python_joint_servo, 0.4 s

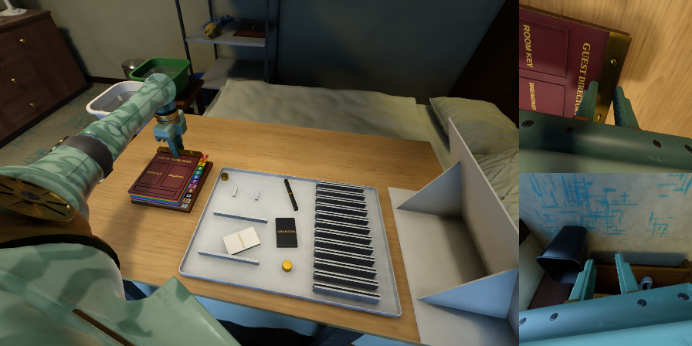R joints -21 18 -14 47 128 27 -72, 23 -443 456, 10 -41 -91, 79 59 -18, 30. L joints 37 57 -9 55 89 -112 -50, 433 640 848, 0 1 -100, 88 47 0, 24. Torso joints 324. Base. Head 39 46. Camera 134 51 1361, 54 44 -72, 63 -78 0
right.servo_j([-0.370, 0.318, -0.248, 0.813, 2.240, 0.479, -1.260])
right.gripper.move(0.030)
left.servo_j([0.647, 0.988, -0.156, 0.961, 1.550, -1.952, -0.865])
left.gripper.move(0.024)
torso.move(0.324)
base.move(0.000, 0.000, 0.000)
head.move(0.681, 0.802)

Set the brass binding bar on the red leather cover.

left.servo_j([0.649, 0.986, -0.157, 0.957, 1.546, -1.949, -0.868])
left.gripper.move(0.038)
head.move(0.679, 0.803)
